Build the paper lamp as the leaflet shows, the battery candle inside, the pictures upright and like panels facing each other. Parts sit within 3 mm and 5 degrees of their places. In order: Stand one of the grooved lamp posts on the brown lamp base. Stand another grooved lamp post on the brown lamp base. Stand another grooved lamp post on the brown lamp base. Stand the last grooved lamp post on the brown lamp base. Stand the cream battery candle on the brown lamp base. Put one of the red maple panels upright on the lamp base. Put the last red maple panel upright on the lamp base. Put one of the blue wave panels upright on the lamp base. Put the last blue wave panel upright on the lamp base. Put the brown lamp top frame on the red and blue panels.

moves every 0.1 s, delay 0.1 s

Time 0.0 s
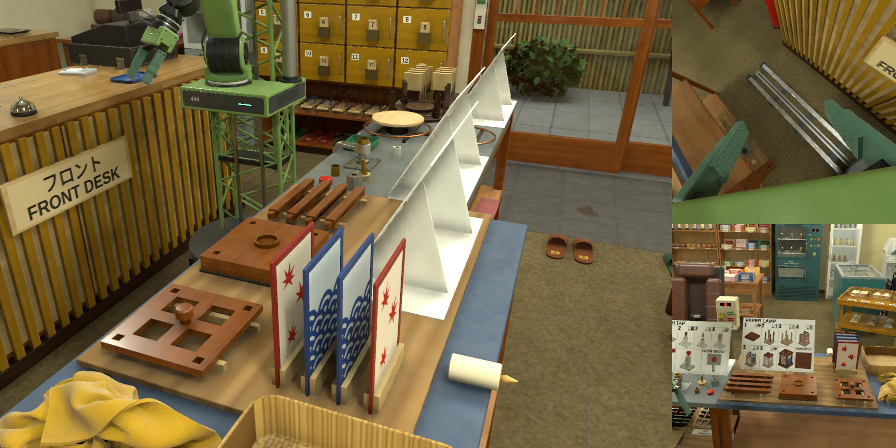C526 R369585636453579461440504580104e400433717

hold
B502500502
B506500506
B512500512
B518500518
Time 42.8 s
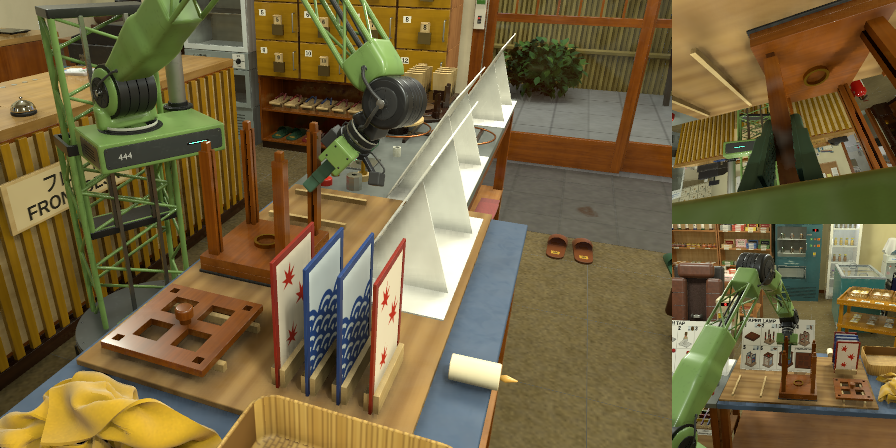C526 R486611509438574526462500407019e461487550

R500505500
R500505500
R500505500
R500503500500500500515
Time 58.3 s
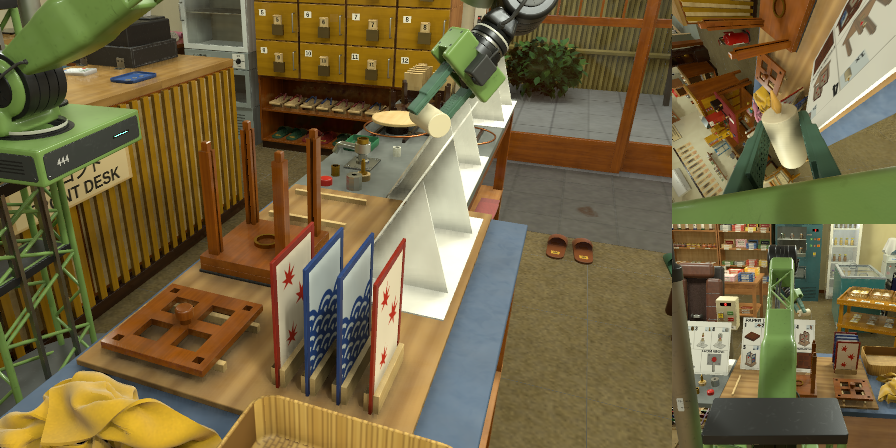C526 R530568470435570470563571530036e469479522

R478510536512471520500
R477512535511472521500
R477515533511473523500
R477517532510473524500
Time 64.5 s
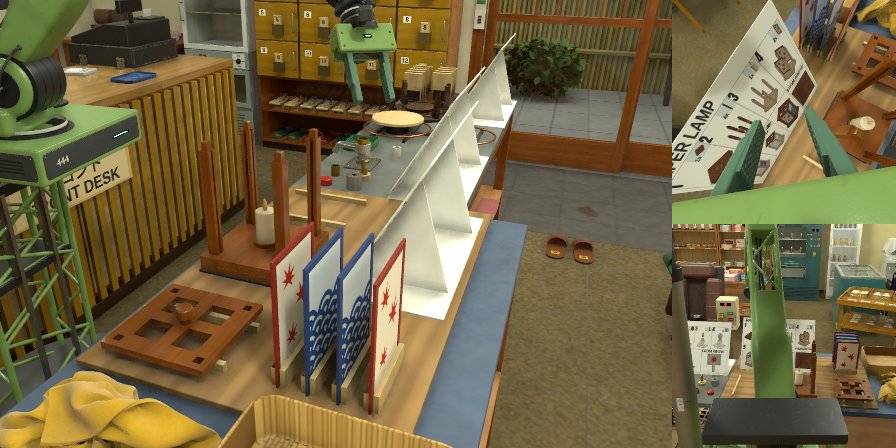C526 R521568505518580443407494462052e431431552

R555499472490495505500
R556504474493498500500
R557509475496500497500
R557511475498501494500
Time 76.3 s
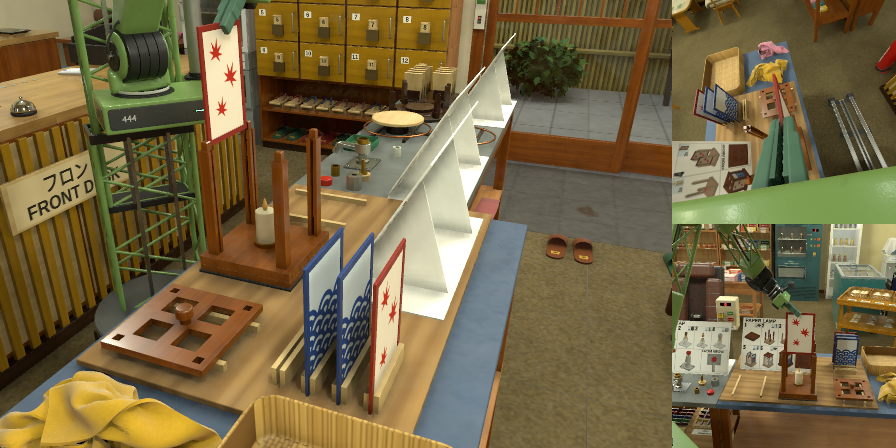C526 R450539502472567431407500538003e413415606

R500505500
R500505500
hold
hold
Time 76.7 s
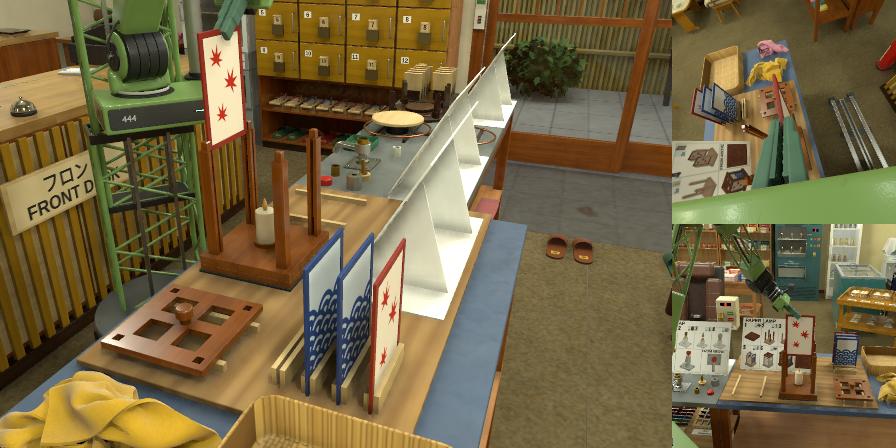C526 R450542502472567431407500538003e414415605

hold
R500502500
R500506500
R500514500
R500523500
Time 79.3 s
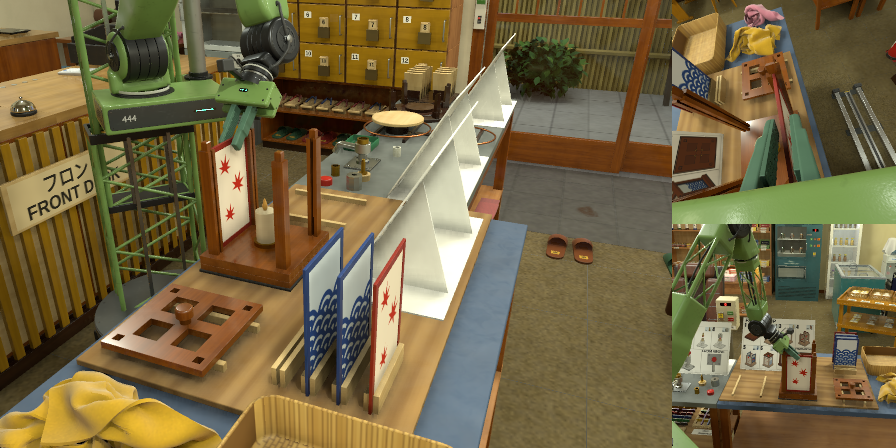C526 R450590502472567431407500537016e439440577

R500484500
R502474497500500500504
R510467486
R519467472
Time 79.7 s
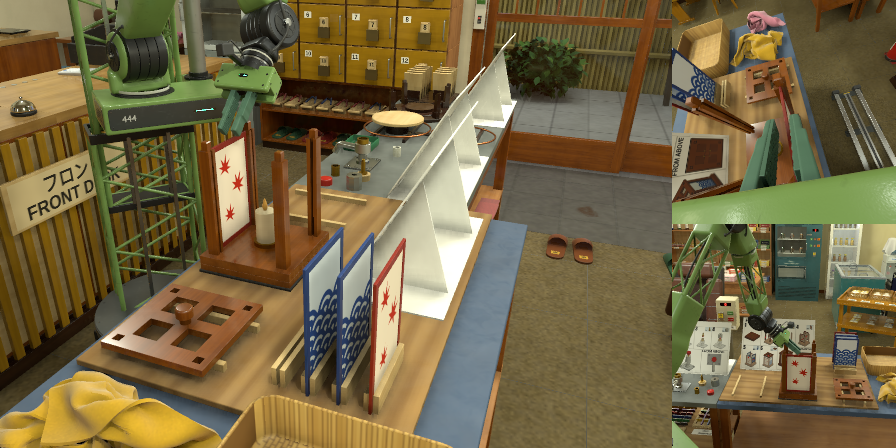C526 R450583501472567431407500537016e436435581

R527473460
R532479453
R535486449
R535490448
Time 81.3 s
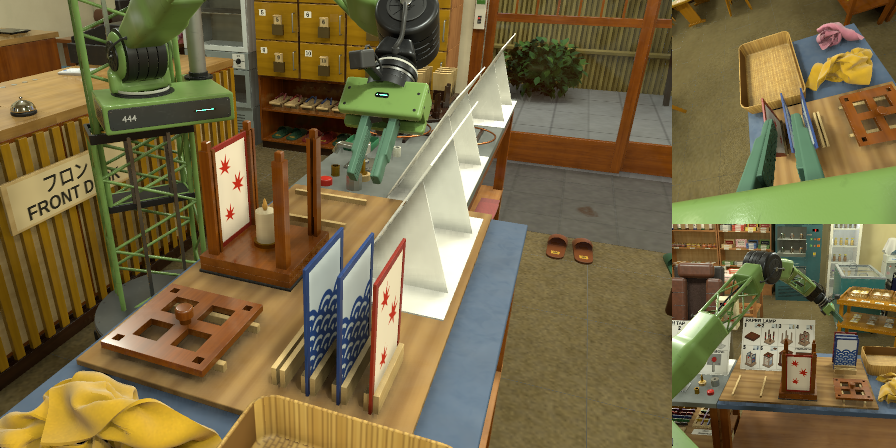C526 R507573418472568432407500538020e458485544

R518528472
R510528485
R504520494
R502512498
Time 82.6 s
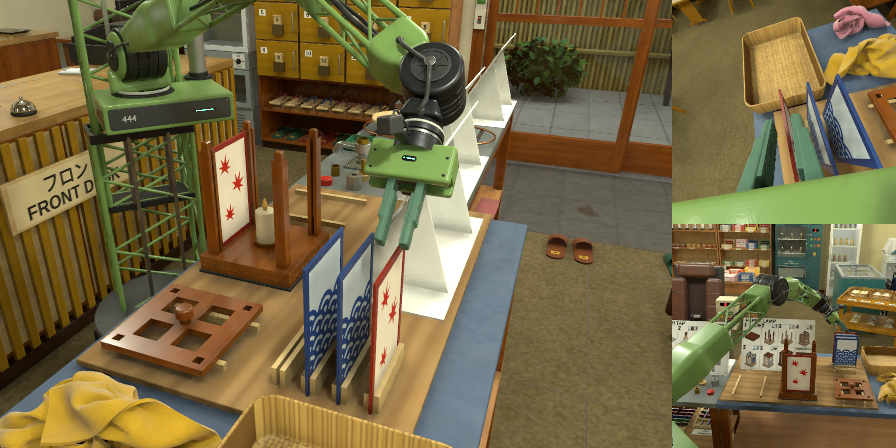C526 R516590405473567431407500537020e465510534

R500521500
R500514500
R500506500
R500502500
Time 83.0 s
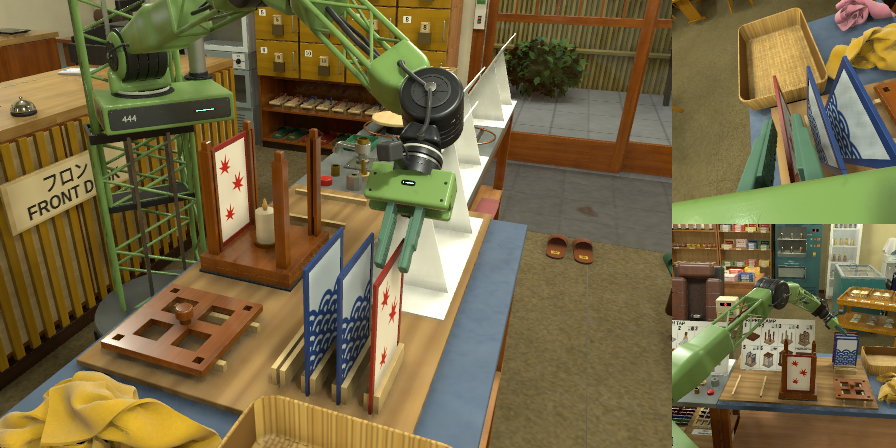C526 R516598405473567431407500537020e466514533

R500501500
R500500500500500500480
hold
R500500500
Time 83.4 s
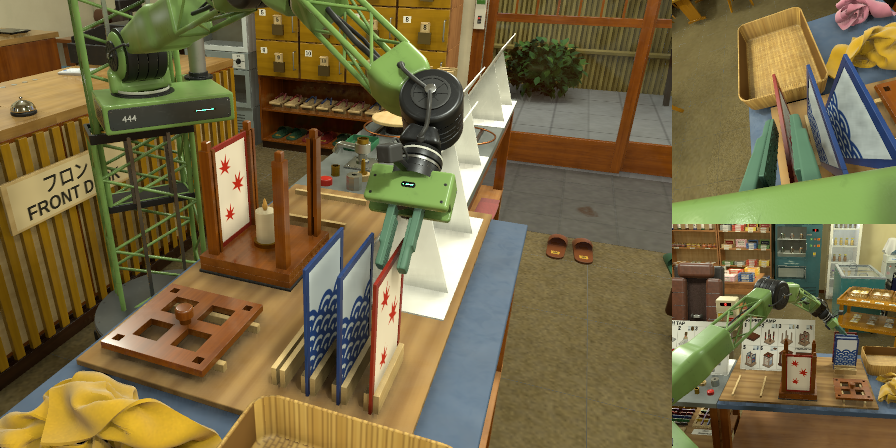C526 R516599405473567431407500537012e466514533

hold
hold
hold
hold
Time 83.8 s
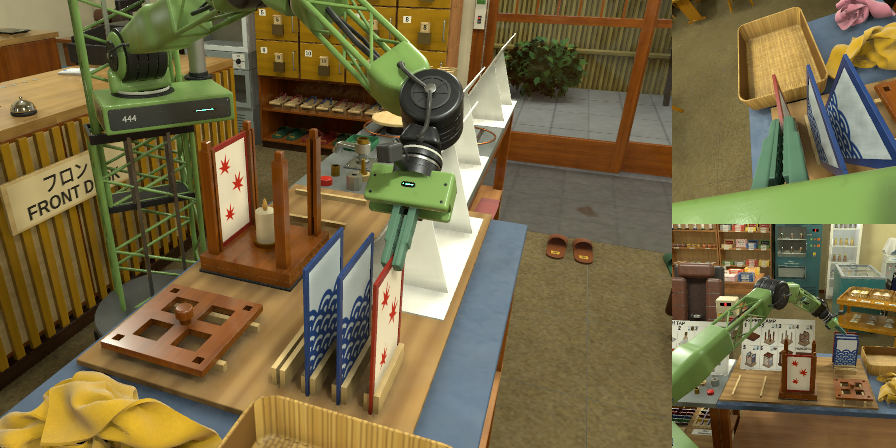C526 R516599405473567431407500537003e466514533

hold
R500498500
R500493500
R500483500
R500472501
R500458505499500500500
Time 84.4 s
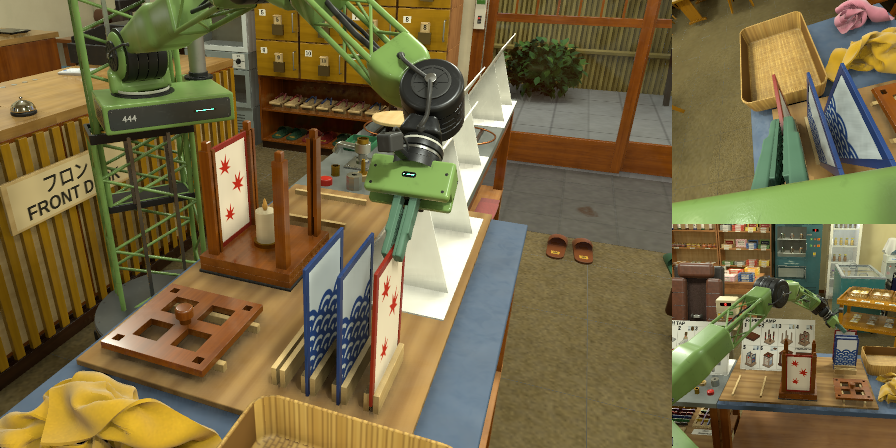C526 R516593405473567431407500537003e466512533

R499449511499500499500
R497443519499499499500
R495444525499498499500
R495447528499496497500
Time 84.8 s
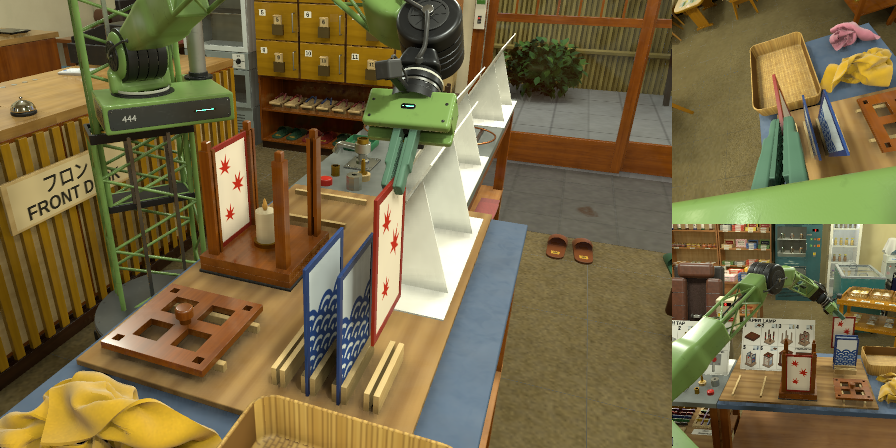C526 R515571411474566429407502536003e463496539

R495452528499495494500
R494455531499495492500
R493457534499494491500
R490457538498496492500
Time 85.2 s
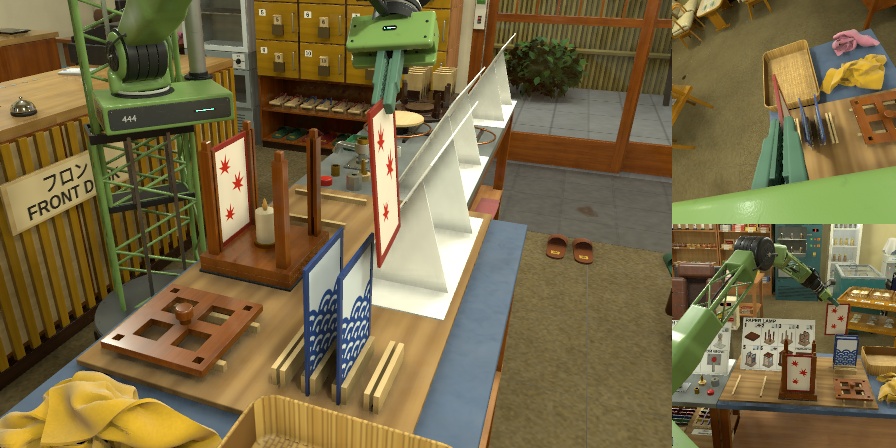C526 R513552422484566427405510530003e454470552

R486458543499499493500
R483462547500501496500
R478465549500504499500
R475471551499507503500
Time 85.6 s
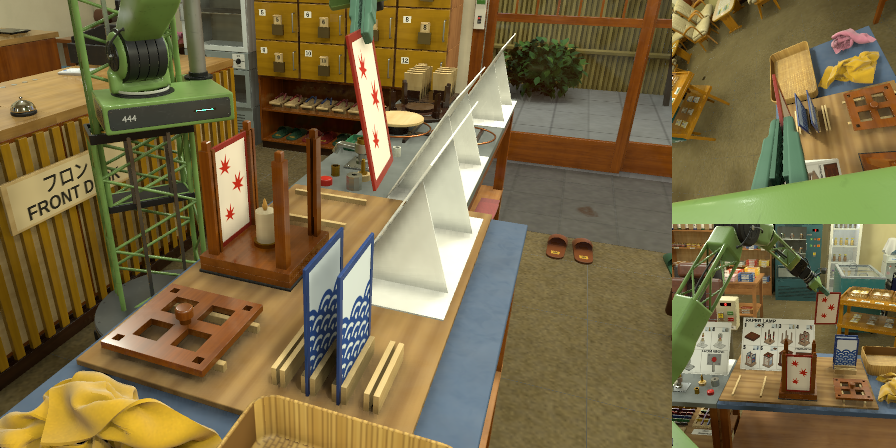C526 R507534441493565424406521526003e443447569

R473477553499510506500
R471484555501509507500
R469492556503506508500
R469502555504503508500
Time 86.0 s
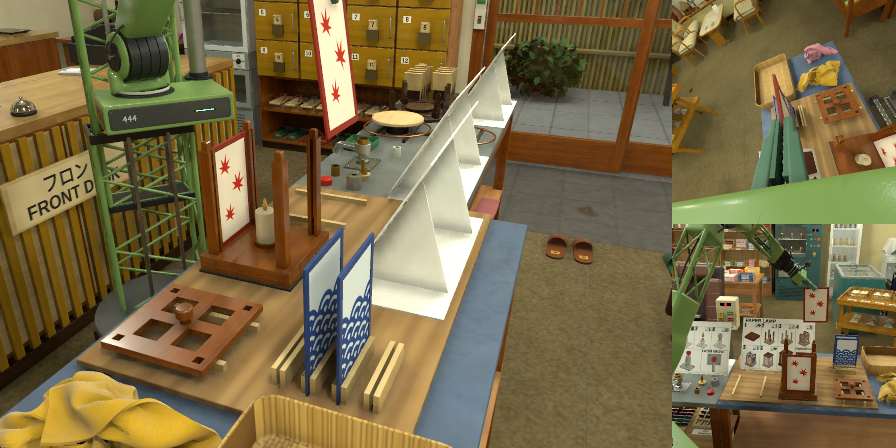C526 R494523467480564425408514537003e436432586

R471512551505500507500
R478521539506499506500
R486526523505500505500
R494525509504501504500
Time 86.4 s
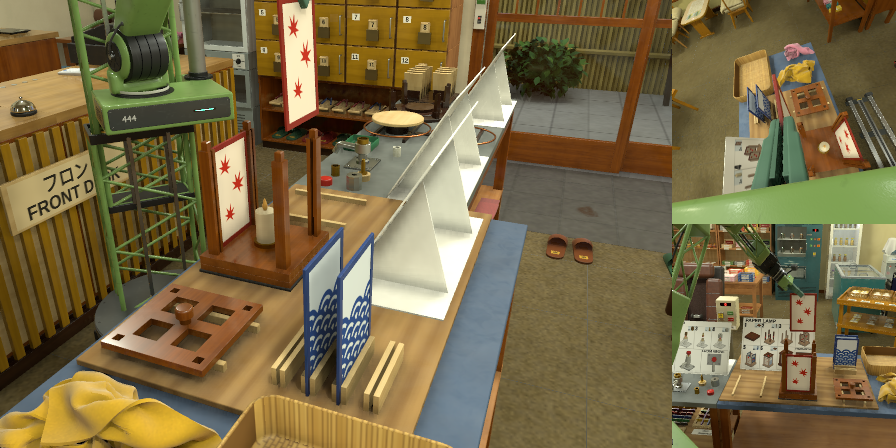C526 R483529487474566429407503537003e429424598

R498516502
R499506501
hold
hold
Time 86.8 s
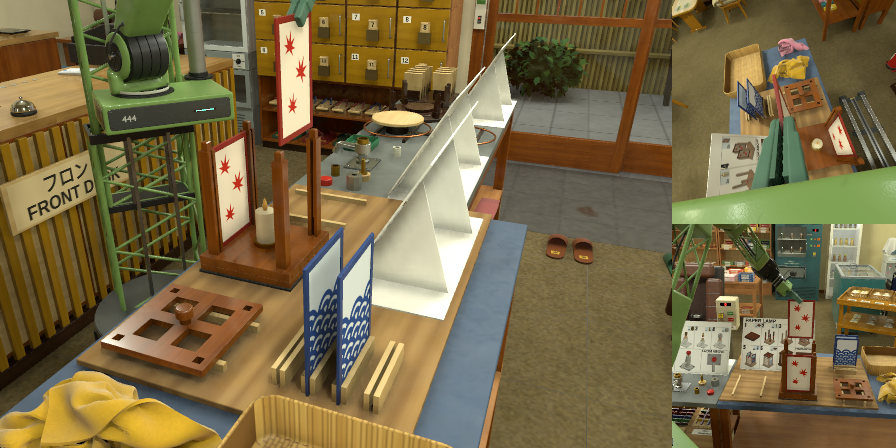C526 R482534488472567431407500538003e431425597

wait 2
R501503500
R501505500500499500500
R501506500
R500505500
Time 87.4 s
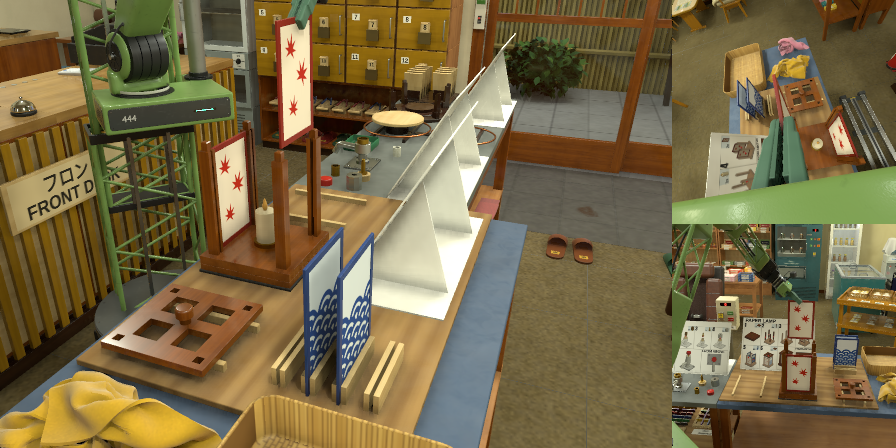C526 R482535488472567431407500537003e432425596

R500505500
R500505500
R500505500
R500506500
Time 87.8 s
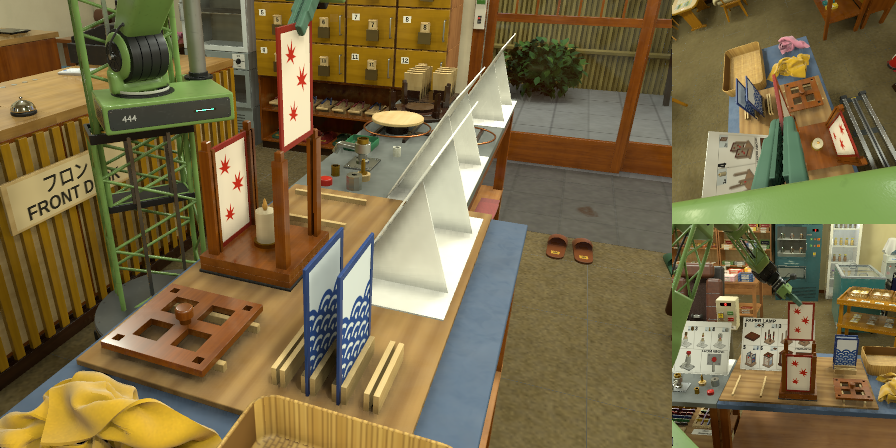C526 R482538488473567431407500537003e433426596

R500506500
R500505500
R500505500
R500505500
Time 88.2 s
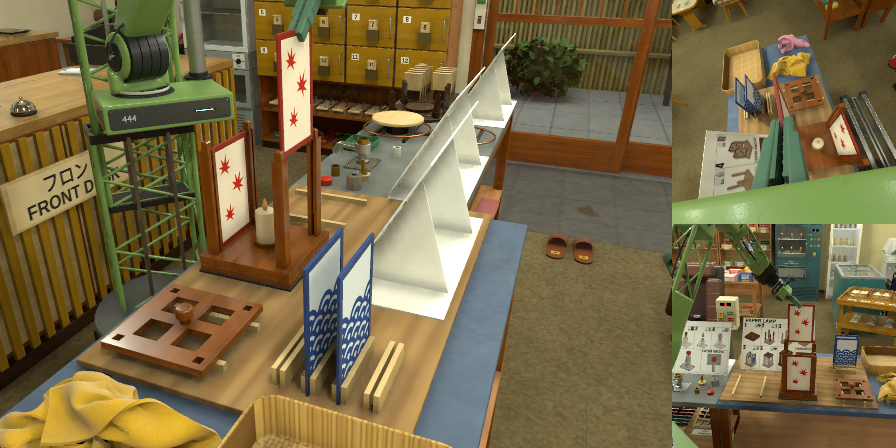C526 R482540488473567431407500537003e433427595

R500503500
hold
hold
R500502500
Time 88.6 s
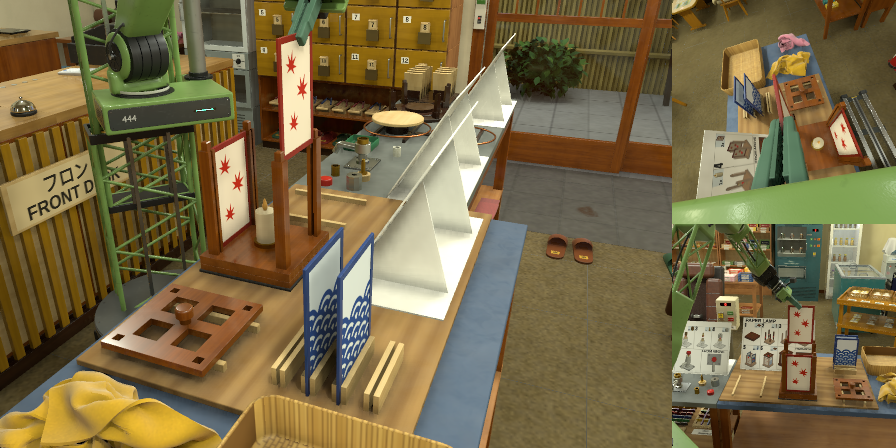C526 R482542488473567431407500537003e434427594

R500506500
R500514500
R500523500
R500533500
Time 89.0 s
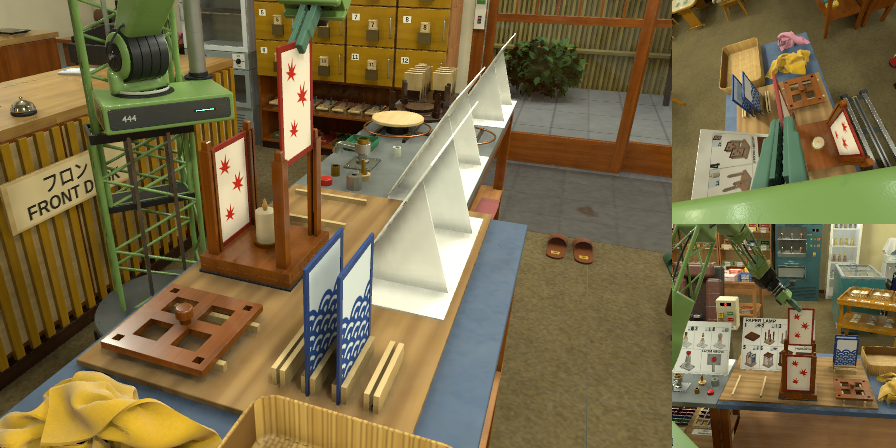C526 R482546488473567431407500537003e435428593

R500540500
R500545500
R500545499
R500545499
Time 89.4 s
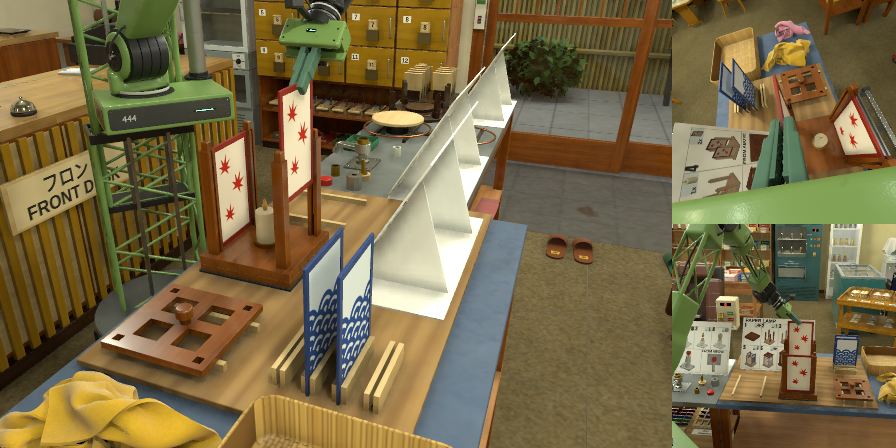C526 R482562488472567431407500537003e442435587

R500545500
R500540500
R500534501
R500526501
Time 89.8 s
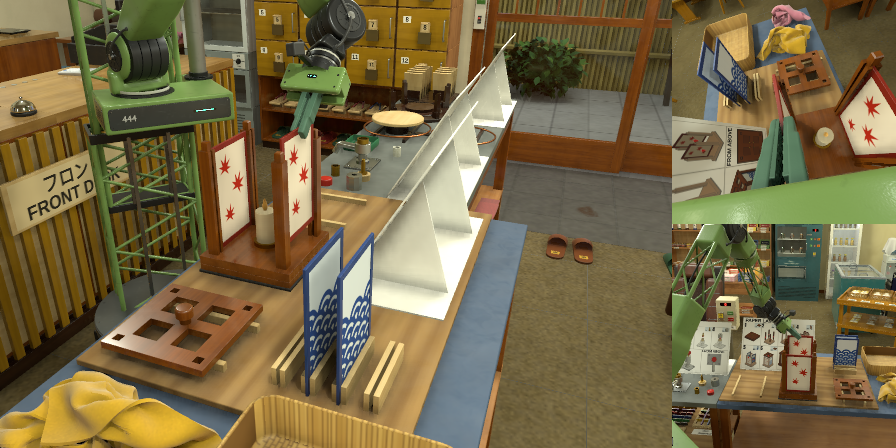C526 R482583488472567431407500537003e450445579

R500518500
R500511500
R500505500500500500514
R500501500500500500510
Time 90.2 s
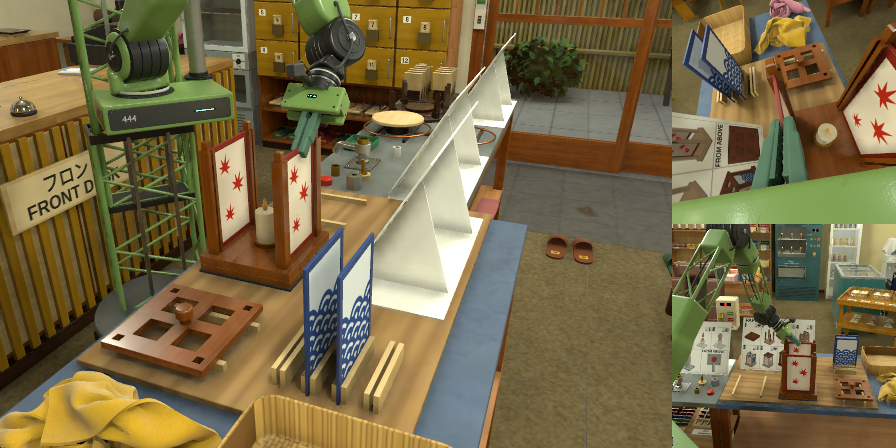C526 R482590488473567431407500537003e454450575

R500500500
hold
hold
hold
R500498500
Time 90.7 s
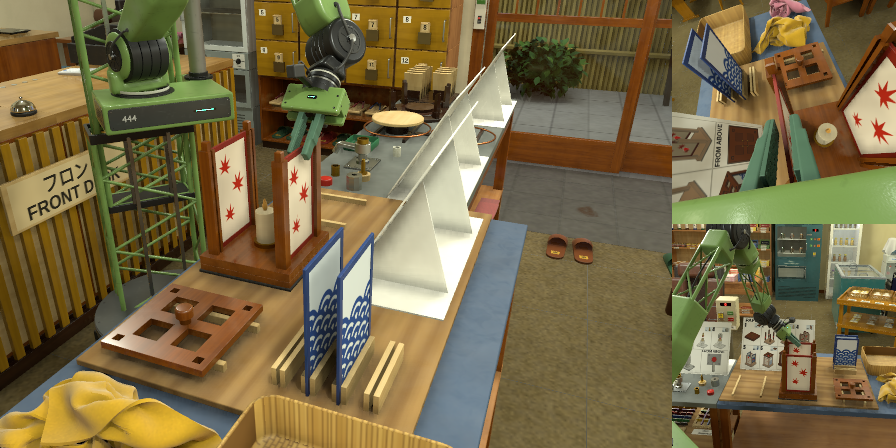C526 R482590488473567431407500537016e454450575

R500494500
R500484500
R500474497500500500504
R503468483
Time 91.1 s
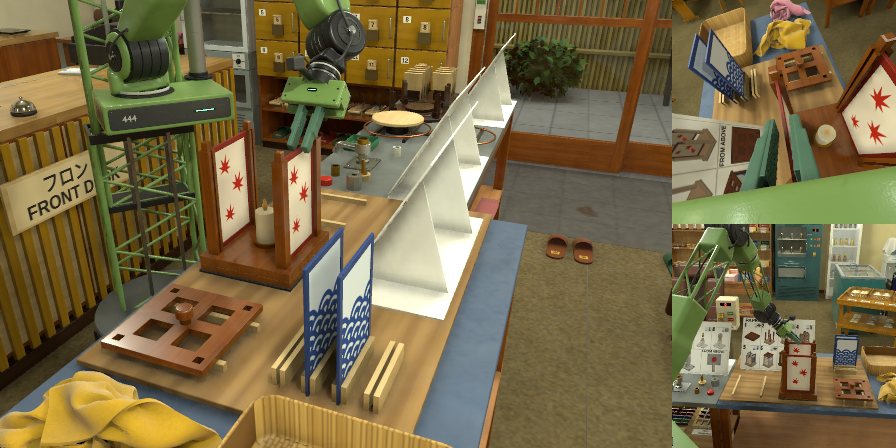C526 R482585488473567431407500537016e453448577

R506469466
R508475451
R509482444
R511490439
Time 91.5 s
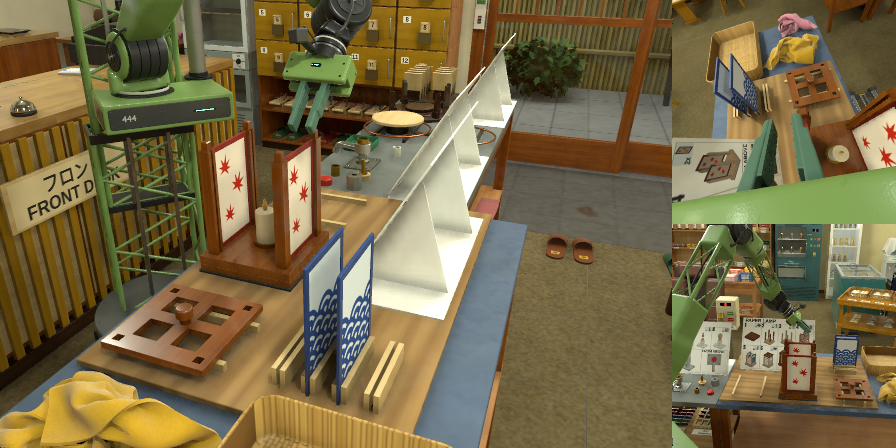C526 R485573472472567431407500537020e448446575

R511495438
R511499438
R511504438499500499500
R511509438
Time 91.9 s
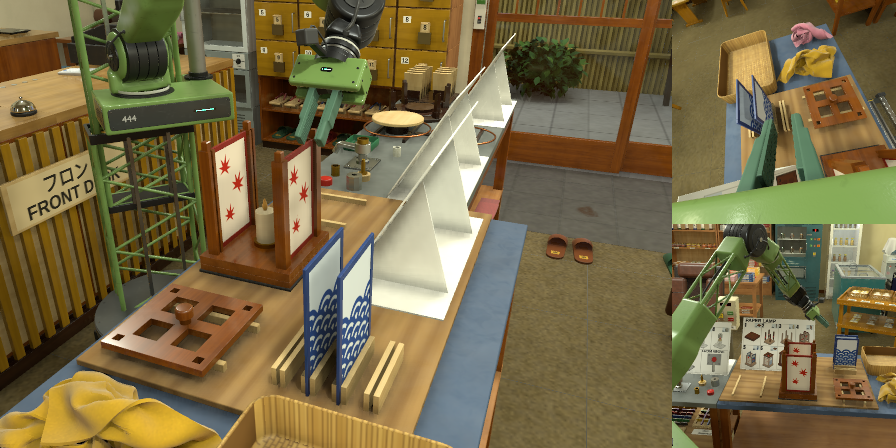C526 R490571445472568432407499537020e448457561

R510513439499500500500
R509519445
R509526453
R506528469
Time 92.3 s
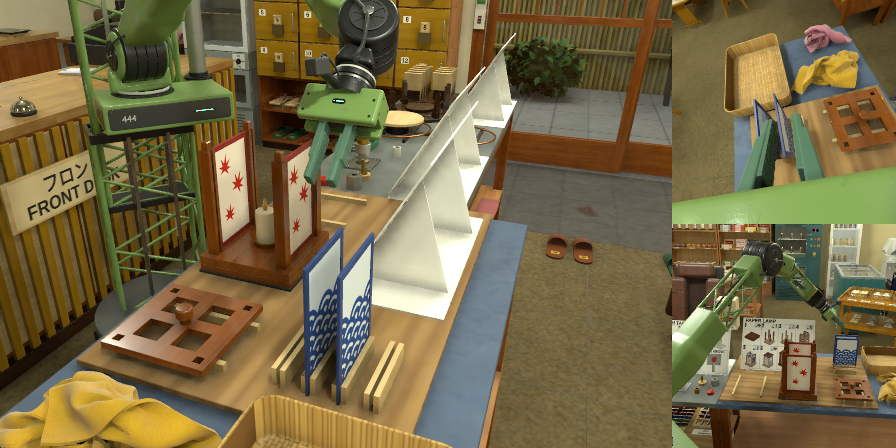C526 R494577420472568432408500538020e451475545

R503526484
R502518495
R501510499
hold
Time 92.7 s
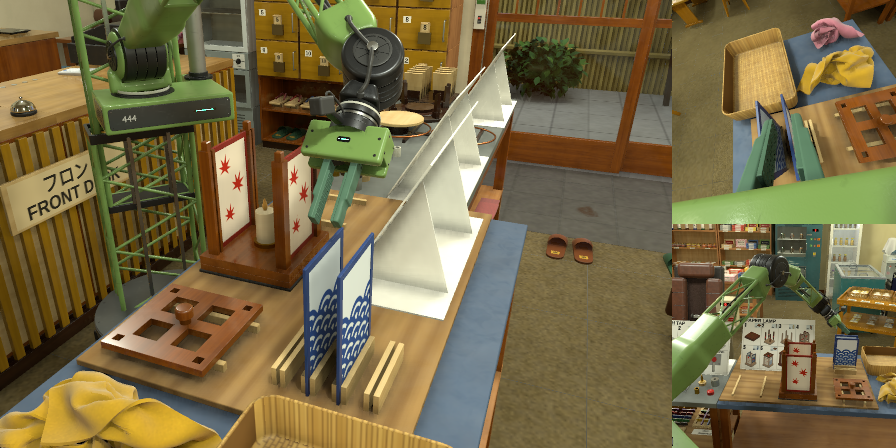C526 R495587413472567431407500538020e453487538

hold
hold
R500501500
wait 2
R500502500
R500505500
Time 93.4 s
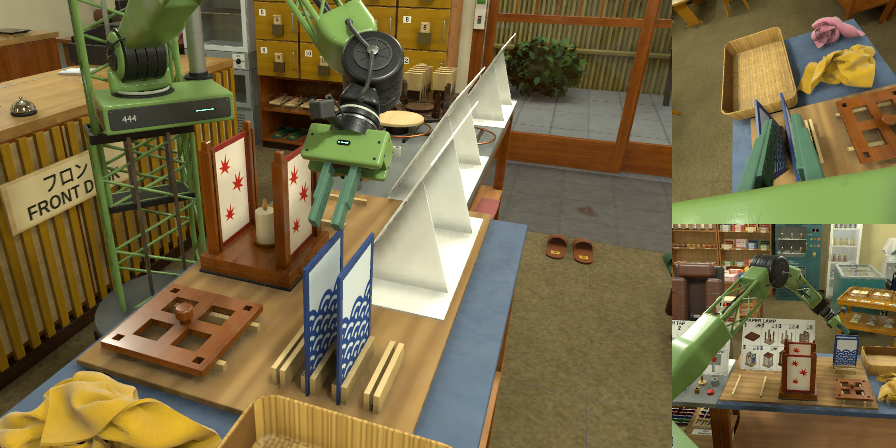C526 R495587413472567431407500537020e454487538

R500512500
R500518500
R500521500
R500520500
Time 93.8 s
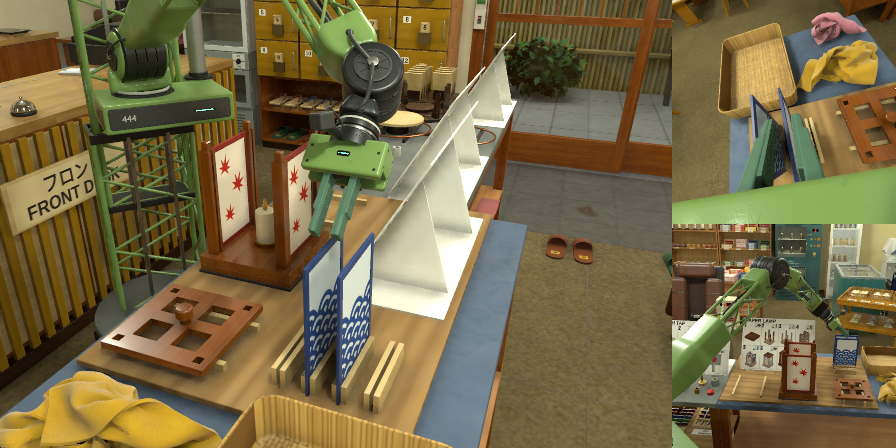C526 R495592413472567431407500538020e454490537

R500515500
R501508500
hold
hold
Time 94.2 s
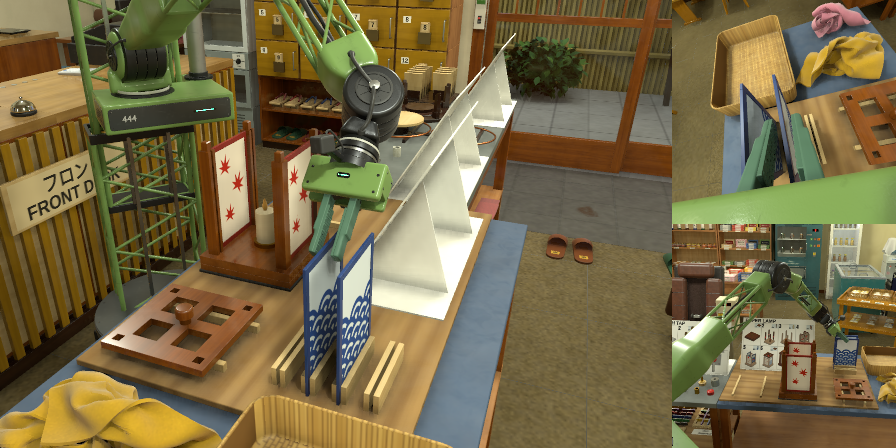C526 R495599413472567431407500538020e455494535

R500500500500500500480
hold
hold
hold
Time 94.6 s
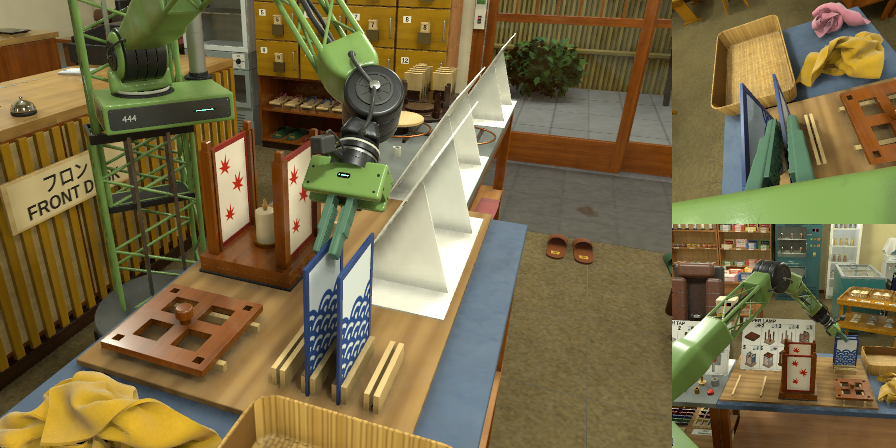C526 R495599413472567431407500538004e456494535

hold
hold
hold
hold
R500497500
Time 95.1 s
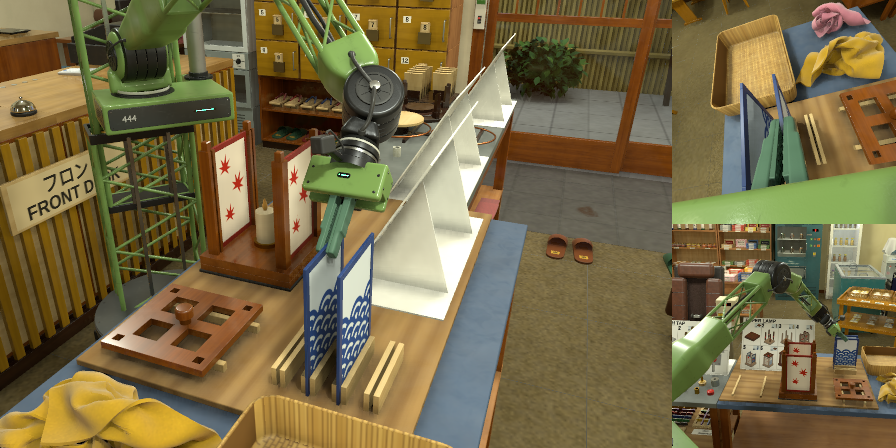C526 R495599413472567431407500538003e456494535

R500493500
R500484500
R499474501
R493461505499499499500
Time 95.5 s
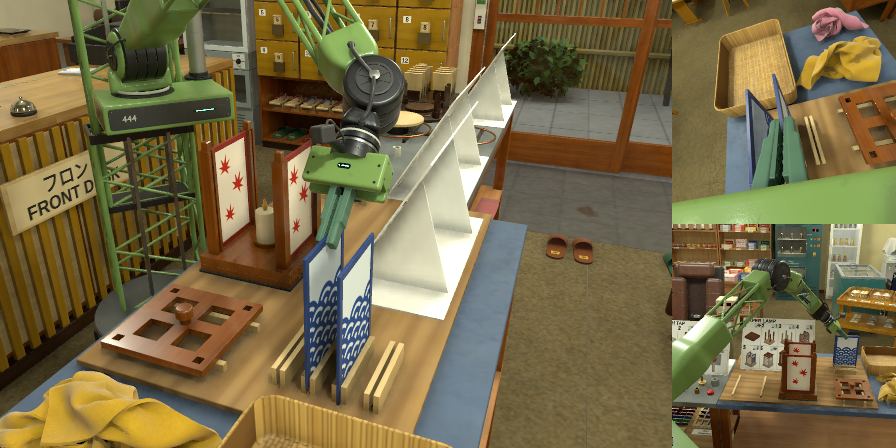C526 R495594413472567431407500537003e455492536

R487453509499497500500
R480451516500493501500
R477455523501489501500
R476458528502485501500
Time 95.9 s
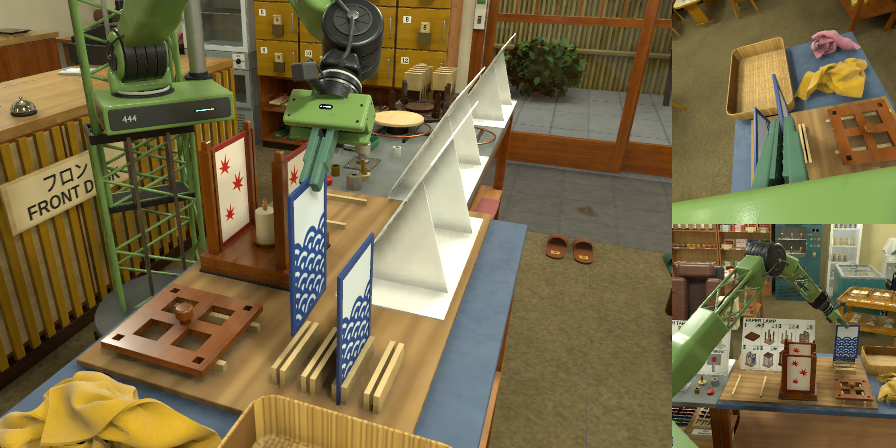C526 R489574418478566428405500530003e448475543

R478460530502481502500
R481464533502478502500
R482465537503476501500
R484465541503475501500
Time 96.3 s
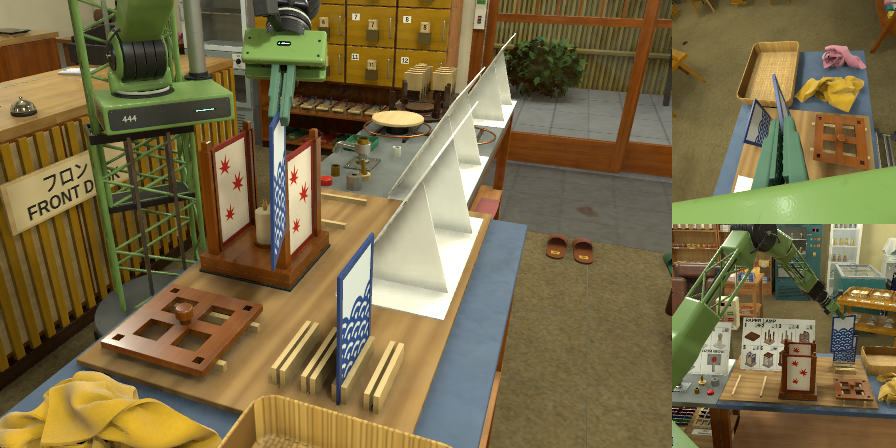C526 R481559430494567426400497505003e432450557

R487465544502474501500
R489469543501476500500
R492475539501479499500
R495480535501481499500
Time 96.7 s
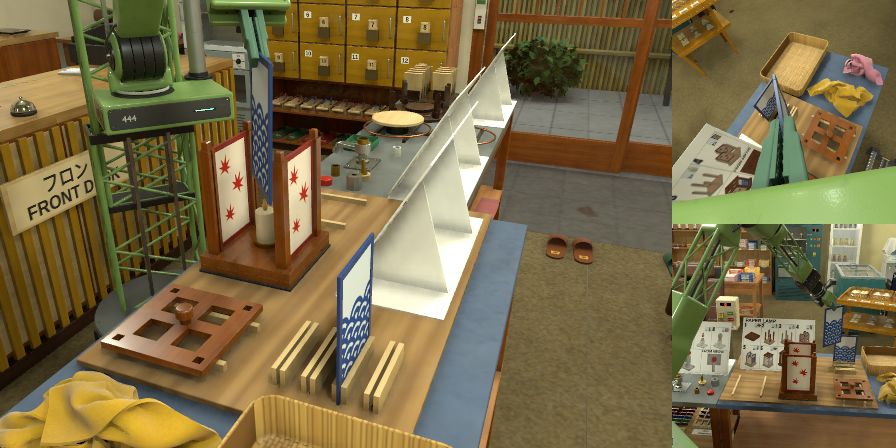C526 R474542451523569431407496464003e415431573

R496481536500481499500
R497481539498481499500
R498482540498481499500
R500482546498478498500
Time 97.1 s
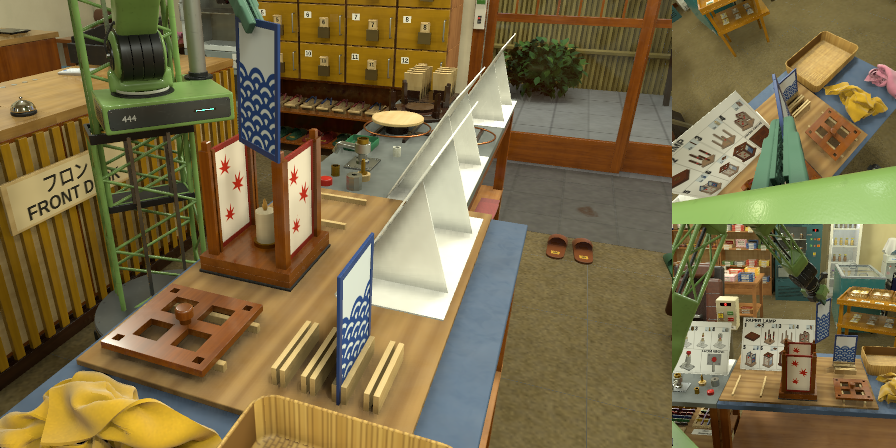C526 R472533468543567439420496440003e404420585

R501480555498475498500
R503482561498475498500
R506488563499477498500
R508499559502481499500
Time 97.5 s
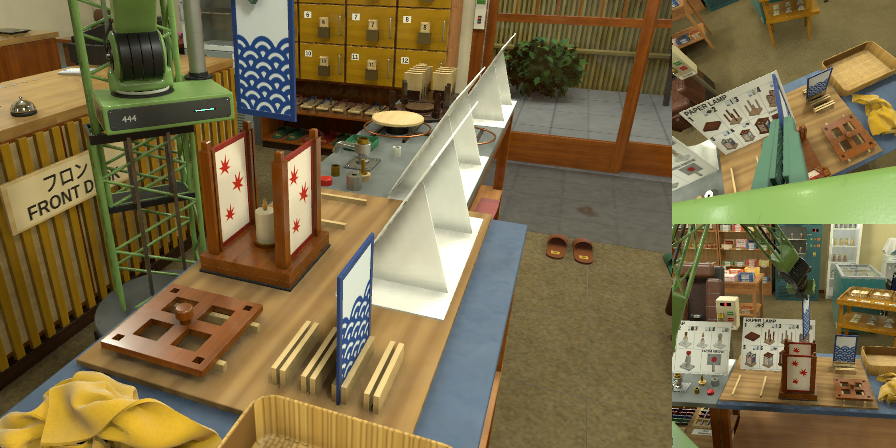C526 R473525492563564456446495416003e394412599

R508510554504486500500
R507520536504491501500
R504525517504496502500
R502521504
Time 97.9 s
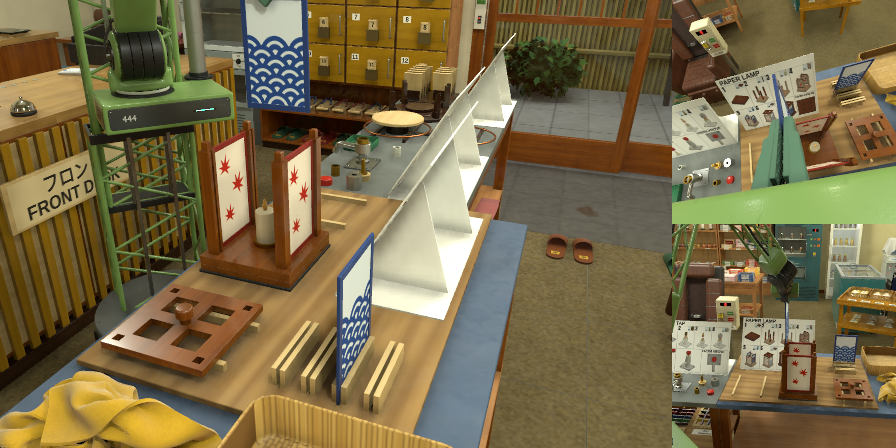C526 R476530512569566470461499408003e392409607

R501512500
R500504500
hold
hold
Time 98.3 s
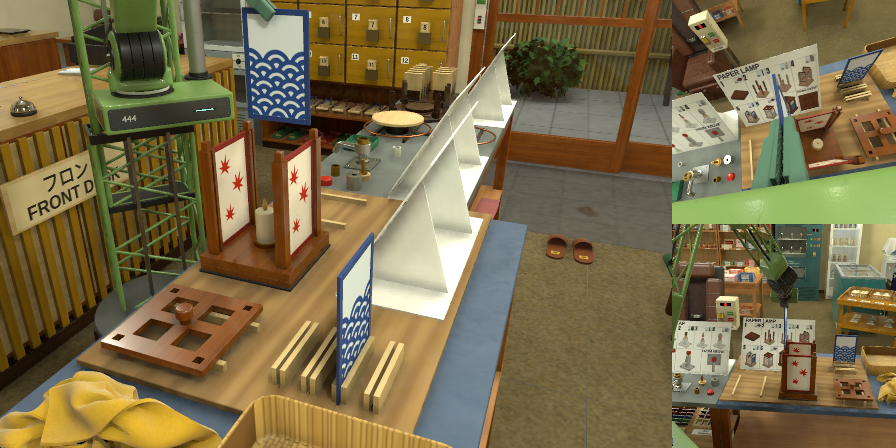C526 R476535513569567472462500408003e394411603

R500500500
hold
R500502500500499500500
R500504501
R500506501
R500506501
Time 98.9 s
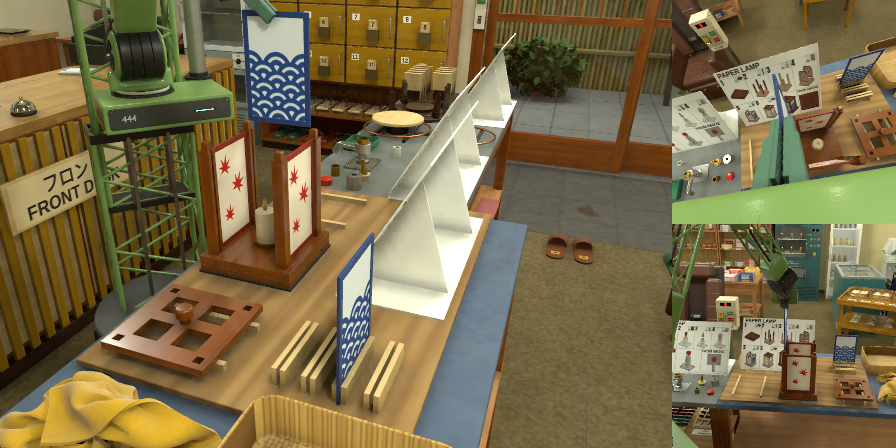C526 R476536513569567472463500407003e394411603

R500505500
R500505499
R500506500
R500506500
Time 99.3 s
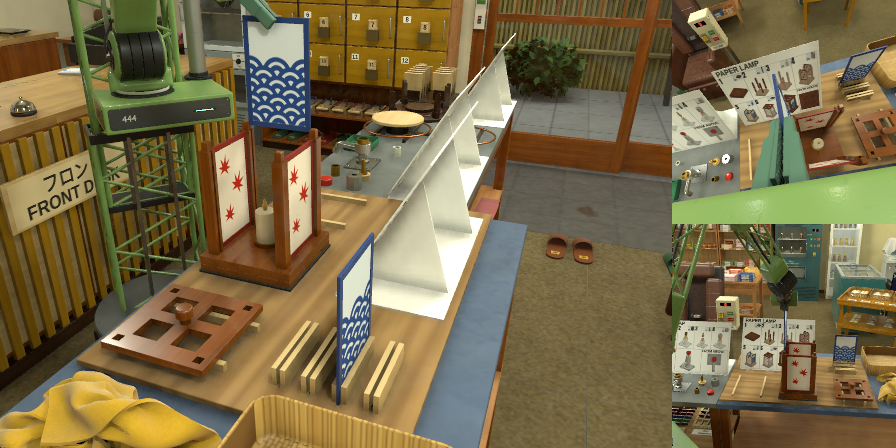C526 R476538513569567472463500407003e395412601

R500505500
R500505500
R500506500
R500506500
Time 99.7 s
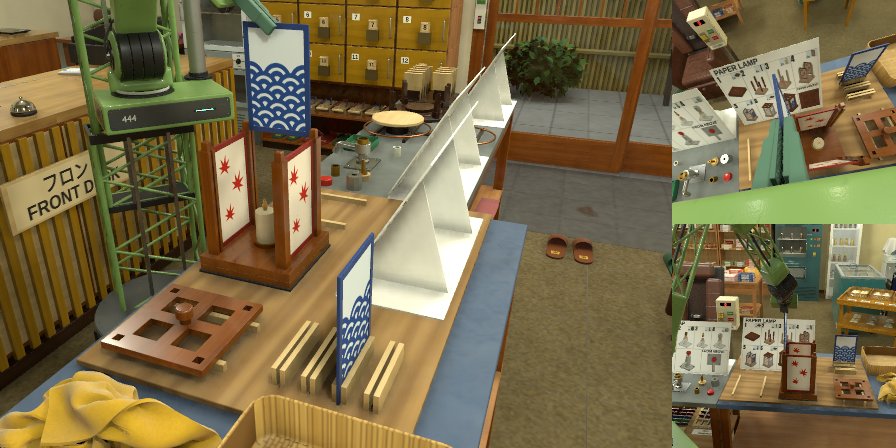C526 R476541513569567472463500407003e396412600

hold
hold
hold
R500502500
R500506500
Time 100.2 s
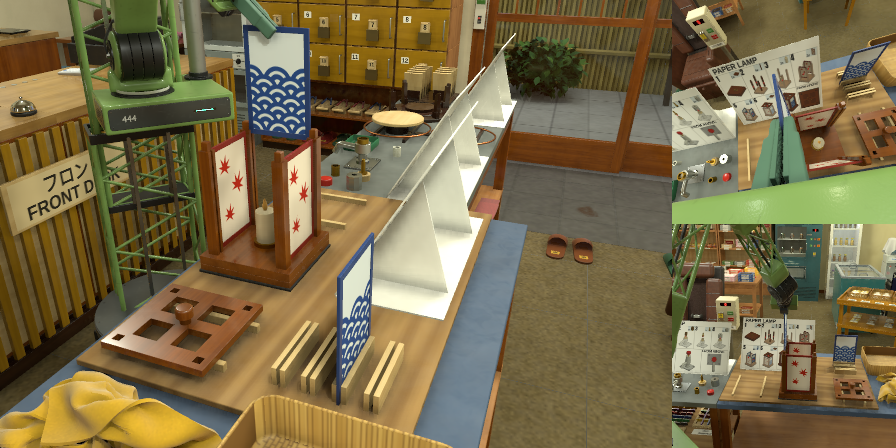C526 R476542513569567472463500407003e397413599

R500514500
R500523500
R501533499
R501540499
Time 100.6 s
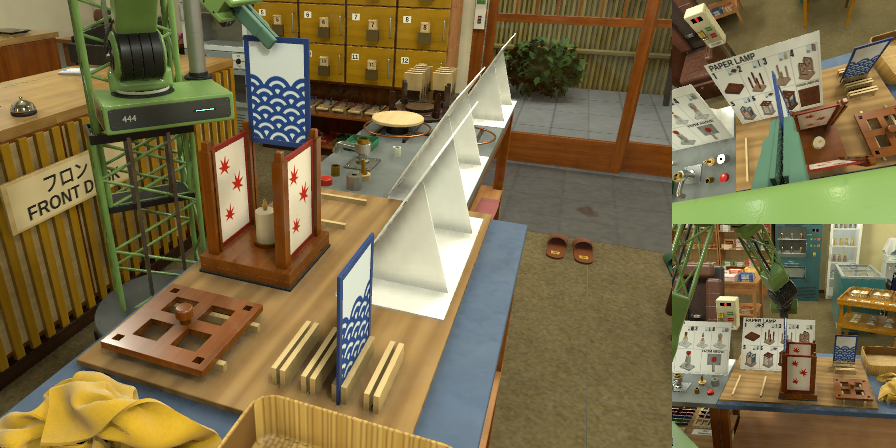C526 R476548513569567472463500407003e399415594

R500545500
R500546500
R500545500
R500544500
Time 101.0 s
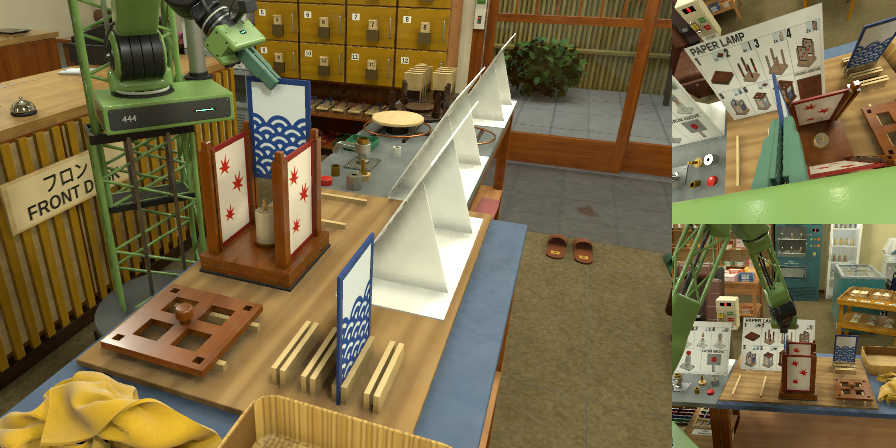C526 R476564513569567472463500407003e406424581

R500540500501500500500
R500535500
R500526500
R500518500
